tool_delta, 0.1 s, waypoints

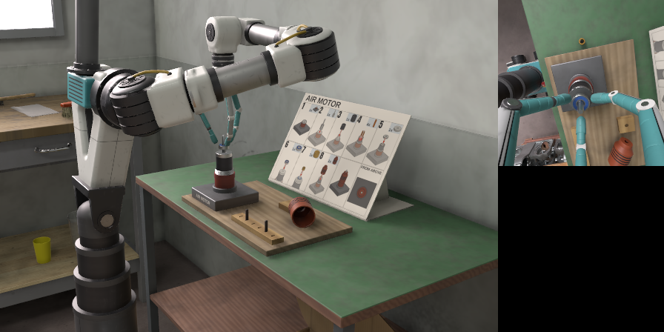R -70 415 1587, 0 100 0, 99 0 -16, 35, tips 0 -24 199, 21 12 199, -20 12 199. Camera 1424, 0 30 96, 100 0 0

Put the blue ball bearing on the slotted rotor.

R499500500500500500501t500502500i499500500m501499500
